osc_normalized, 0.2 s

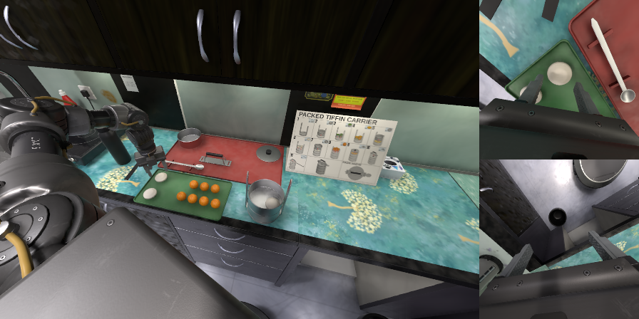R 355 -523 328, 0 0 -100, 0 100 0, 110. L 371 657 64, 0 0 -100, 86 -51 0, 60. Base. Head 33 44. Camera 119 45 663, 61 39 -69, 54 -84 0

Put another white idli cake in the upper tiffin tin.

[0.000, 0.000, 0.000, 0.000, 0.000, 0.000, -1.00, 0.005, 0.001, -0.003, 0.000, 0.000, 0.000, -0.10, 0.000, 0.000, 0.000, 0.000, 0.000]
